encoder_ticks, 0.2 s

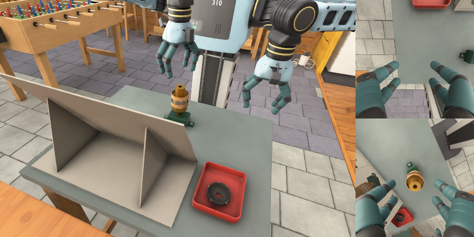R joints 104 13 -87 96 -76 94 109, 398 28 201, 0 0 -100, -90 43 0, 69, tips 19 -42 131, 19 43 131, -19 42 131, -19 -42 131. L joints 120 74 -113 125 -80 91 -35, 385 284 152, 0 0 -100, 10 -100 0, 56, tips 19 36 131, 19 -37 131, -19 -36 131, -19 37 131. Torso joints 655. Base. Camera 900 278 458, -70 -34 -63, -46 89 3
3233,2201,1055,3143,1187,3120,3288,69,19,-42,131,19,43,131,-19,42,131,-19,-42,131,3418,2895,765,3471,1137,3080,1646,56,19,36,131,19,-37,131,-19,-36,131,-19,37,131,655,0,0,2048

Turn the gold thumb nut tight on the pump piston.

3245,2341,1078,3302,1219,3140,3314,70,19,-43,131,19,43,131,-19,43,131,-19,-43,131,3418,2895,765,3471,1137,3081,1646,57,19,36,131,19,-37,131,-19,-37,131,-19,37,131,655,0,0,2048
